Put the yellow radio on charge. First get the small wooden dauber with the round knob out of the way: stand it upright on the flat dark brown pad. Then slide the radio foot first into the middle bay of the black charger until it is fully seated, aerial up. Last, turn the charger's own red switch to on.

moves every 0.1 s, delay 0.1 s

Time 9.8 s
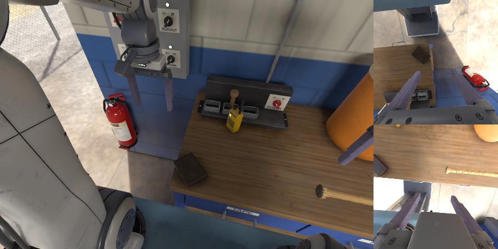C549 R595594302500600500597500477080e549504251 L474589346500600500403500523080e460505277

hold
R498501504
R494502509499500499500
R486505522497501498500
R477509536496502497500
R469512550495503495500
R463515560496505493500
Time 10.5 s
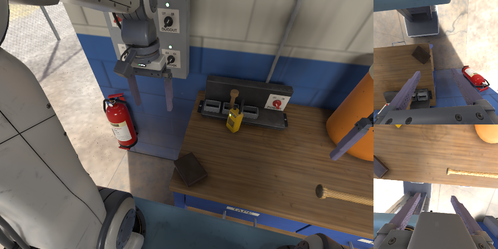C549 R592595307502600498597498476080e551505254 L474589346500600500403500523080e460505277

R460516566498507491500
R458516569500510490500
R458516570503513490500
R457517571505515490500
R457517572508518490500
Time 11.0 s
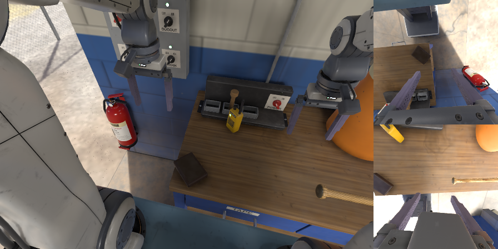C549 R577601332513599493593486467080e554507271 L474589346500600500403500523080e460505277

R457517573511519491500
R457517573514521492500
R457516573517523493500
R457516574519524494500
R457516574520525496500
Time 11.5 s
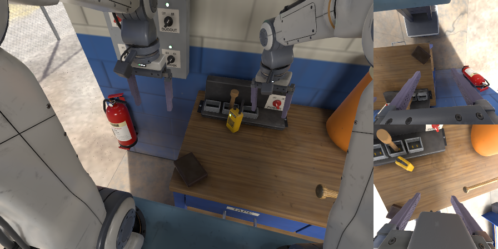C549 R561607360524597502580481443080e548515292 L474589346500600500403500523080e460505277

R460519569520524498500
R464522562520522499500
R473524547516517500500
R483524530511511500500
R492520515506506501500
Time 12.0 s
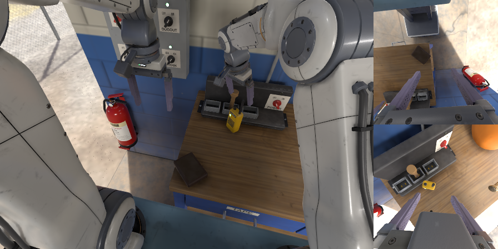C549 R546615385531594517558495418080e539527307 L474589346500600500403500523080e460505277

hold
hold
hold
hold
hold
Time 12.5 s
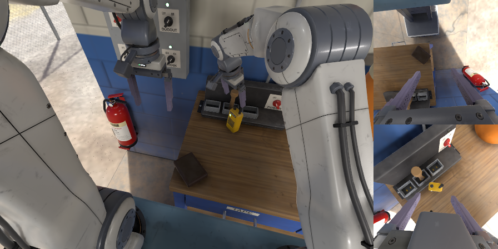C549 R544620389531593520553500415080e537530310 L474589346500600500403500523080e460505277

R501501500
R502506502500501500500
R505514503
R510527506500502499500
R514539509500503499500
R517548511500504499500
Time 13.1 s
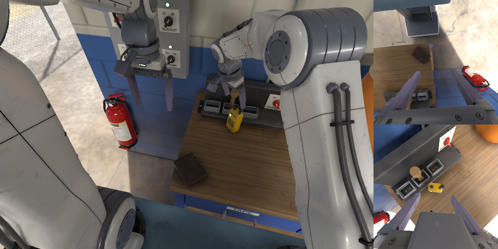C549 R545622389532593520553500415080e537532312 L474589346500600500403500523080e460505277

R518551512500504500500
R517548510
R515543509501502500500
R512535507
R509527505
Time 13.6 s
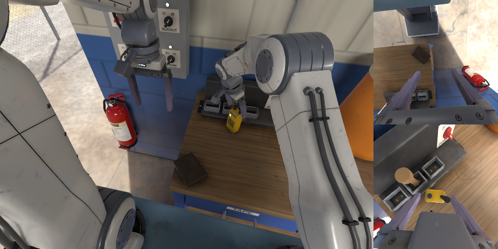C549 R551640393533593518549499413080e539543321 L474589346500600500403500523080e460505277

R505516504
R503508502
hold
R501501500500500500460
R500500500500500500460
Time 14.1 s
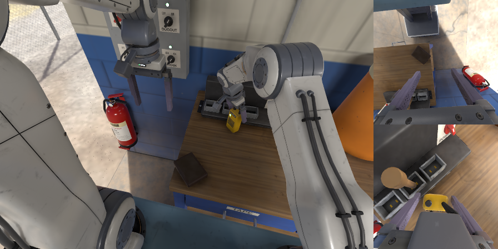C549 R554648395533592518548500412080e540548323 L474589346500600500403500523080e460505277

R500500500500500500460
R500500500500500500490
R500500500500500500490
R500500500500500500490
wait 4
R500491498 L504503503503501499500
R502482495499499501500 L510507508506502498500
R509468490498494502500 L521515518512503495500
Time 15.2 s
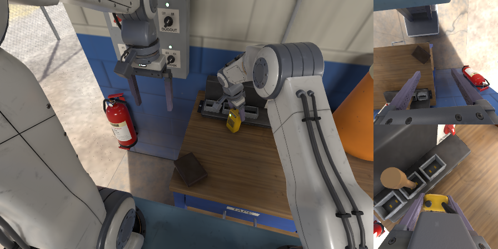C549 R554648395533592518548500412058e540547323 L475590346500600501403500524080e460505277

R518460485496488504500 L533522527517504492496
R529465482496480506500 L545531538522505490500
R536475482496473508500 L553536544526506488500
R541487482497469508500 L559539548527506487500
R543492483499468506500 L561540549528505487495
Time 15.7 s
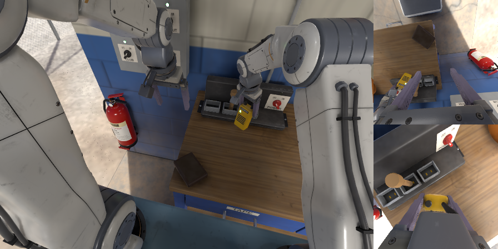C549 R561636390525595519562500422058e547536316 L487599356510597522404503529076e461505280

R544494484502468503500 L561540549527504488500
R544495485504469500500 L559539548527503489500
R545495485506470497500 L559539548527502489500
R544496485506472495500 L560539548528502490496
R539496487506476494500 L561538548529501490500
